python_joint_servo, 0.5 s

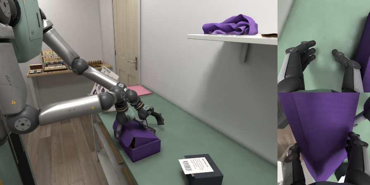R joints 0 5 -13 98 -25 -79 27, 505 -126 89, 28 7 -96, 94 20 29, 126, tips 0 -76 144, 23 73 147, 0 73 147, -23 72 147. L joints 33 1 -49 46 -12 -27 83, 679 -49 45, 57 -34 -75, -80 -43 -41, 46, tips 0 32 145, 23 -31 147, 0 -31 147, -23 -31 147. Torso joints 937. Base. Camera 338 -844 591, 26 90 -36, 96 -28 -1
right.servo_j([0.006, 0.085, -0.235, 1.704, -0.443, -1.379, 0.479])
right.gripper.move(0.126)
right.move_thumb(0.000, -0.076, 0.144)
right.move_index(0.023, 0.073, 0.147)
right.move_middle(0.000, 0.073, 0.147)
right.move_ring(-0.023, 0.072, 0.147)
left.servo_j([0.576, 0.016, -0.861, 0.809, -0.205, -0.473, 1.455])
left.gripper.move(0.046)
left.move_thumb(0.000, 0.032, 0.145)
left.move_index(0.023, -0.031, 0.147)
left.move_middle(0.000, -0.031, 0.147)
left.move_ring(-0.023, -0.031, 0.147)
torso.move(0.937)
base.move(0.000, 0.000, 0.000)

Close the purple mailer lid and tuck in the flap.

right.servo_j([0.061, 0.026, -0.189, 1.696, -0.472, -1.462, 0.452])
right.move_thumb(0.000, -0.073, 0.145)
right.move_index(0.023, 0.074, 0.147)
right.move_middle(0.000, 0.074, 0.147)
right.move_ring(-0.023, 0.074, 0.147)
left.servo_j([0.574, 0.016, -0.862, 0.812, -0.202, -0.475, 1.455])
left.move_thumb(0.000, 0.033, 0.145)
left.move_middle(0.000, -0.030, 0.147)
